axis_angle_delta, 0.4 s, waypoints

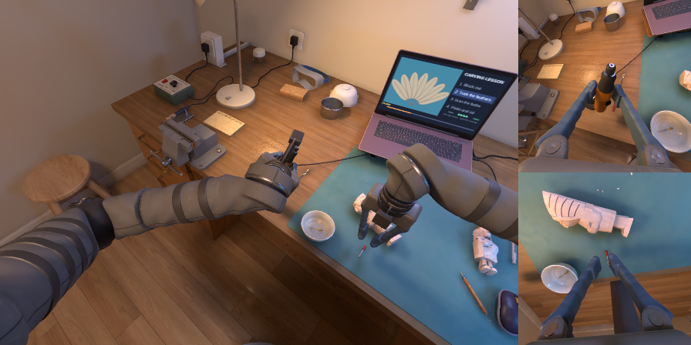R 415 -245 64, 0 0 -100, -59 -81 0, 16. L 564 -25 154, 79 -16 -59, -45 -81 -37, 31. Camera 97 6 663, 64 5 -76, 8 -100 0

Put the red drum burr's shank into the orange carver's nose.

right position: -0.5 -0.4 -4.8; rotation: -0.26 -0.14 0.96 0.1
left position: 0.0 0.0 0.0; gripper: 0.0
